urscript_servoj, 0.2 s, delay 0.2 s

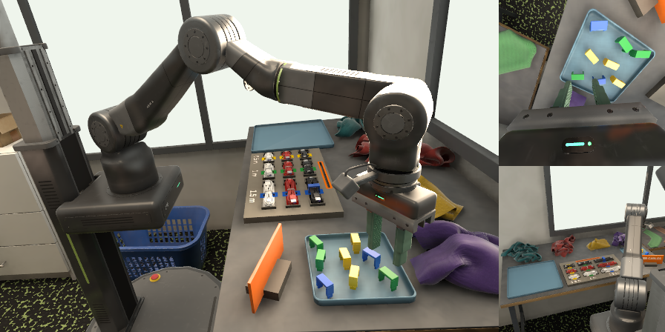R joints 29 69 29 0 81 118, 668 -417 73, 0 0 -100, -54 84 0, 39. Torso joints 422. Base. Camera 510 -841 433, -10 90 -41, 99 6 -11
servoj([0.5117, 1.2079, 0.5135, -0.0030, 1.4208, 2.0610])
rq_move(165)
set_torso([0.422])
set_base([0.000, 0.000, 0.0000])

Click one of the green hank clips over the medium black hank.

servoj([0.5193, 1.2319, 0.4673, -0.0060, 1.4397, 2.0958])
